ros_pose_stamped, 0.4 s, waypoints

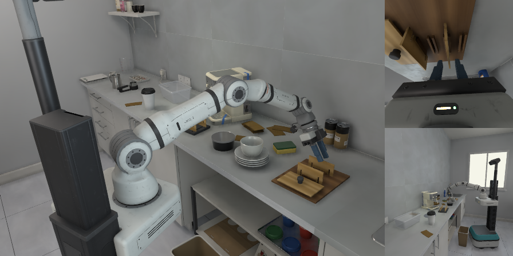R 671 -453 79, -14 -51 -85, 96 -29 1, 30. Base. Camera -544 -682 758, 74 53 -41, 56 -83 -6
pose: {position: {x: 0.6712, y: -0.4532, z: 0.0789}, orientation: {x: 0.772, y: 0.574, z: -0.218, w: 0.166}}
gripper: {position: 0.0302}
base: {forward: 0.0000, left: 0.0000, turn_left: 0.000}

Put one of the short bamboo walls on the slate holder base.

pose: {position: {x: 0.6722, y: -0.4536, z: 0.0474}, orientation: {x: 0.771, y: 0.575, z: -0.218, w: 0.165}}
